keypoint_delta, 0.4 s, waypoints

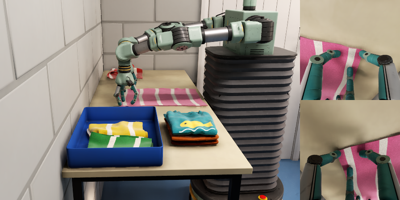R -133 486 1684, -1 100 0, 77 0 -64, 53, tips 0 -34 146, 30 17 147, -30 17 147. L -120 485 1448, 0 100 0, -64 0 -77, 53, tips 0 35 147, 30 -18 147, -30 -17 147. Base. Camera 506, 0 31 95, 100 -1 0

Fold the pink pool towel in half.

R500509496495499504502500498t500500500i500500500m500500500 L501509500497501496503501503t500500500i500500500m500500500 B500500500
